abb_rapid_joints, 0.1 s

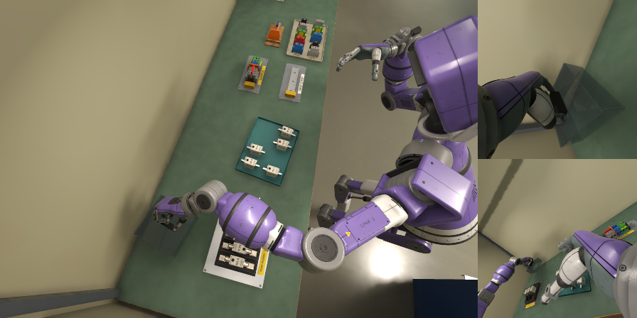R joints 50 32 22 141 -85 80 -107, 374 -117 322, -13 97 -21, 99 14 -1, 96, tips 15 -12 123, 21 106 124, 4 106 125, -13 107 122. L joints 127 71 -99 68 53 -55 7, 578 643 157, -9 58 -81, -99 -16 0, 28, tips 16 -26 123, 15 -94 121, 6 -44 65, -10 -41 57. Torso joints 362. Base. Camera 335 645 941, 24 -36 -90, -80 -60 3
T_ROB_R: MoveAbsJ [49.7,31.8,21.9,141.0,-85.5,80.4,-106.6], vmax, fine, tool0;
T_ROB_R: g_MoveTo 96.0;
T_ROB_R: Set_thumb [14.9,-12.0,123.1];
T_ROB_R: Set_index [21.1,105.6,124.2];
T_ROB_R: Set_middle [3.9,106.3,125.3];
T_ROB_R: Set_ring [-12.5,106.7,121.6];
T_ROB_L: MoveAbsJ [127.3,71.4,-98.9,68.1,53.0,-54.7,7.1], vmax, fine, tool0;
T_ROB_L: g_MoveTo 27.7;
T_ROB_L: Set_thumb [15.6,-26.0,122.8];
T_ROB_L: Set_index [14.5,-93.8,121.1];
T_ROB_L: Set_middle [6.4,-43.6,65.2];
T_ROB_L: Set_ring [-10.4,-41.5,57.4];
Set_torso [361.9];
Set_base [0.0,0.0,0.0];

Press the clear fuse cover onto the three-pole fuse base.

T_ROB_L: MoveAbsJ [129.3,79.9,-97.0,77.8,57.8,-52.2,-3.5], vmax, fine, tool0;
T_ROB_L: g_MoveTo 12.7;
T_ROB_L: Set_thumb [20.5,-68.7,100.8];
T_ROB_L: Set_index [24.7,-20.7,92.9];
T_ROB_L: Set_middle [6.3,-43.6,63.5];
T_ROB_L: Set_ring [-10.4,-41.9,56.8];
Set_base [0.0,-0.1,0.0];
